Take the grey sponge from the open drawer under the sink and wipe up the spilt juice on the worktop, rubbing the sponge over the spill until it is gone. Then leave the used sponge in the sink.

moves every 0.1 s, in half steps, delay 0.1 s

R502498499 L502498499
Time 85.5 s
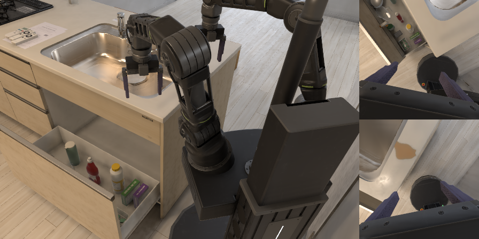C542 R537656516500600500598500520110e600583459 L475665466500600500598500520110e507580390

R513498497 L492510499500492500500
R533498496 L474530503501478502500
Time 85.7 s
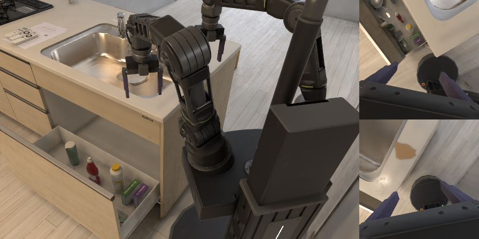C542 R538656516500600500598500520110e600583459 L474666466500600500597500523110e507580390

R550498495 L464542506501468504500
R557500495 L461546506501464504466
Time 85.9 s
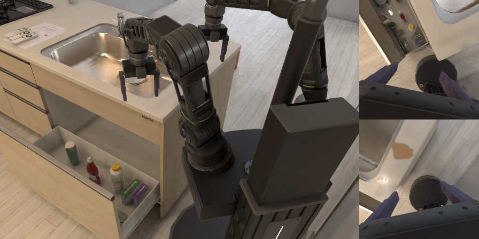C542 R545656516500600500598500520110e605581458 L468672467499600500593501537106e505579393

R559500493 L460548504500464503500
R560498495 L457550504501464504500
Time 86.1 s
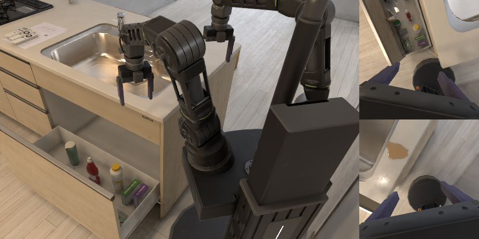C542 R550656515500600500598500520110e610580456 L465677467498600499588502547092e503579397

R562498496 L457550507503464503500
R562498494 L457548507503464503500
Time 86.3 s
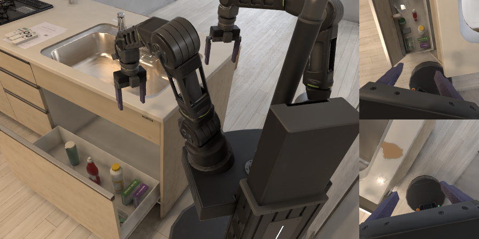C542 R556656515500600500598500520110e615579454 L460682468498600499581502559076e500579401

R559498493 L455546505501464504500
R559498493 L458548506501464504500
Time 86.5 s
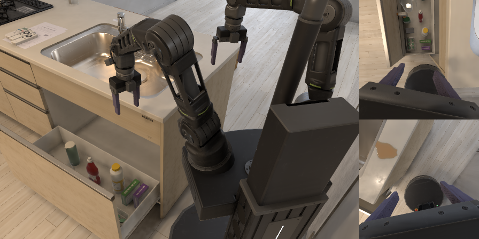C542 R563656515499600500598500520110e620578453 L455688469497600499572503570076e496580406

R555500494 L458548506501464504500
R547500495 L457548507502464506500
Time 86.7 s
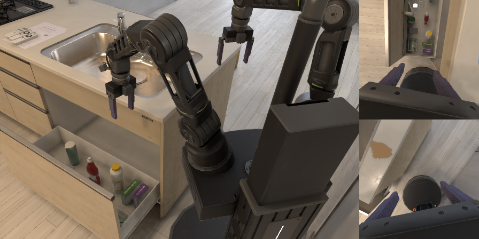C542 R569656514500600500598500521110e625578451 L450693469496600498561504579076e493581410

R530498496 L457548507504464505500
L457548507503464503500
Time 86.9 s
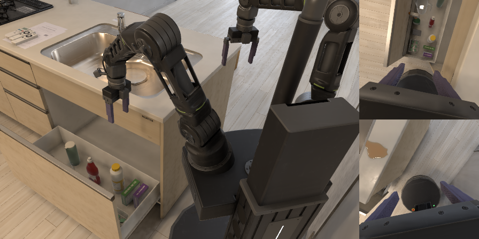C542 R572656514500600500598500521110e627578450 L445699470495600499550504587076e489583414

L457548504501464504500
L455548505501464504500
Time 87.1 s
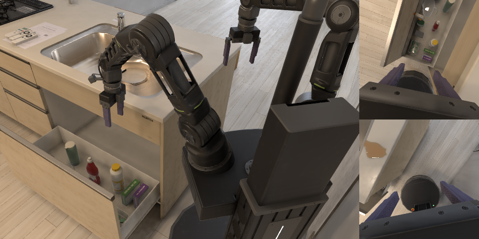C542 R572656514500600500598500520110e627578450 L440705471494600498537505593076e485585418

L457548507501464504500
L458548506501464504500
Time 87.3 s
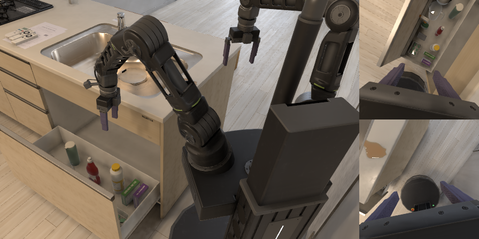C542 R572656514500600500598500520110e627578450 L434712472493600496520505598076e481589423

L458546506501464504500
L457546504501464504500
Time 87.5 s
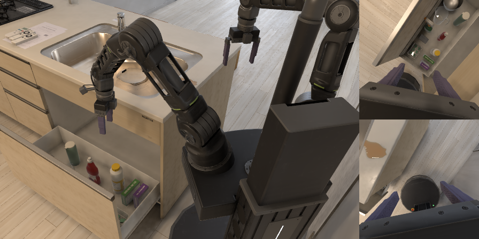C542 R572656514500600500598500520110e627578450 L430716472493600495509505599076e477592427

L458548506503464503500
L458548506503464503500
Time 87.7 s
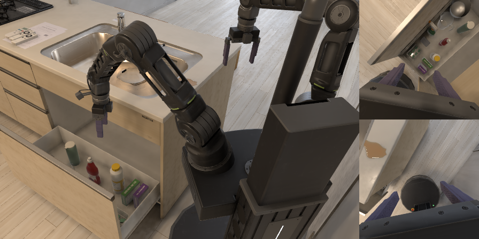C542 R572656514500600500598500520110e627578450 L425722473493600495495505600076e473596431

L458548506502464506500
L458548506502464506500
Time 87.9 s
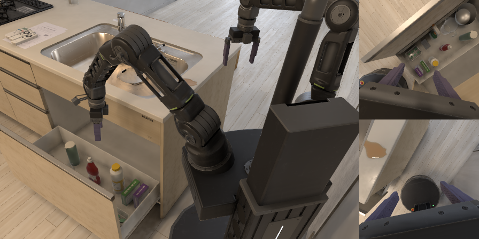C542 R572656514500600500598500520110e627578450 L420727473492599494481504598076e470601435

L458546506501466504500
L457548504501464504500
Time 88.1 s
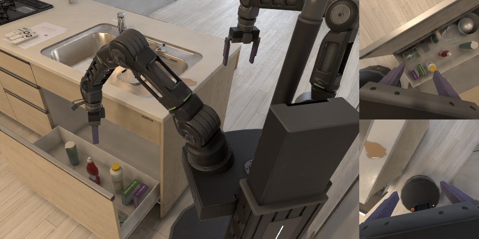C542 R572656514500600500598500520110e627578450 L415733474491599493468504595076e467606439

L458548506501464504500
L458546506501464504500
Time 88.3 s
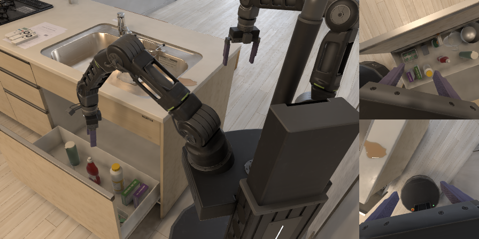C542 R572656514500600500598500520110e627578450 L411739475491599492455504589076e465612443

L458548506503464503500
L458548506503464503500
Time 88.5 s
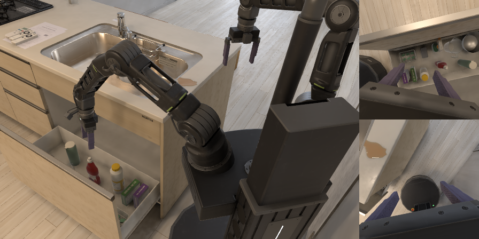C542 R572656514500600500598500520110e627578450 L406744475492599491443503582076e462619446

L457548507501466504500
L458546506501466504500
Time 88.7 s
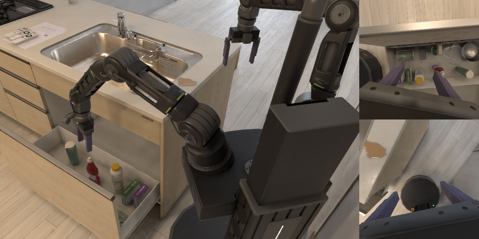C542 R572656514500600500598500520110e627578450 L400751476492599489430502571076e460626448

L461544506501466504500
L463540505501468504500
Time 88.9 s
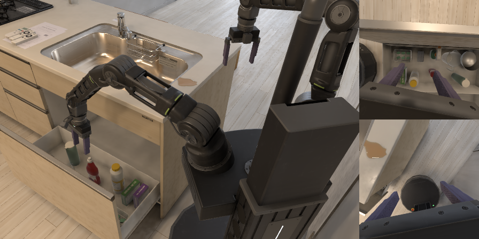C542 R572656514500600500598500520110e627578450 L395756477493599488421502561076e458634450

L474528503501478504500
L491510502
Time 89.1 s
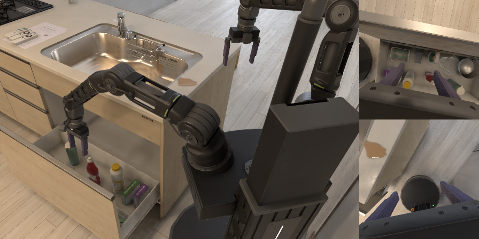C542 R572656514500600500598500520110e627578450 L393759477493599488417501556076e457641451

hold
hold
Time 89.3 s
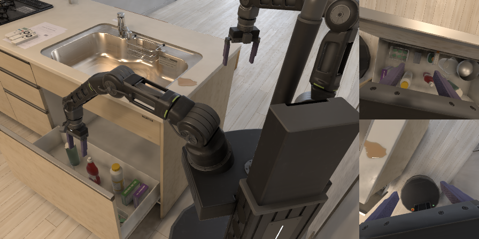C542 R572656514500600500598500520110e627578450 L393759477492599488417500556076e457641451

L502498499
hold
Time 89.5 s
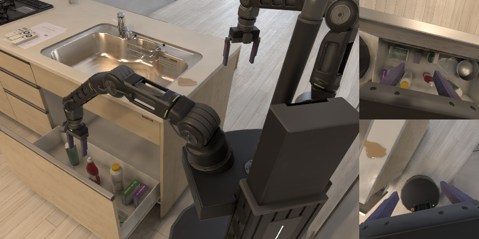C542 R572656514500600500598500520110e627578450 L393759477492599488417500556076e457641451

R503498497
R505498496 L503496497
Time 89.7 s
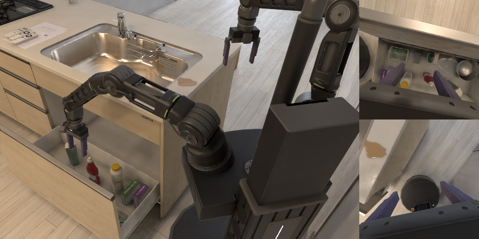C542 R572656514500600500598500520110e627578450 L393759477492599488417500556076e457641451

hold
hold
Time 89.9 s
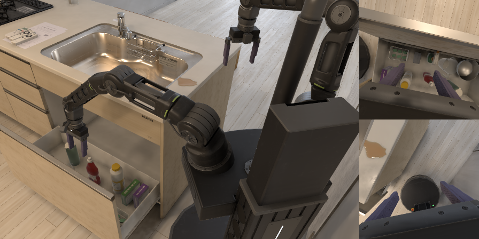C542 R572656514500600500598500520110e628578450 L393759477492599488417500556076e457640451

hold
R504500499 L502498499
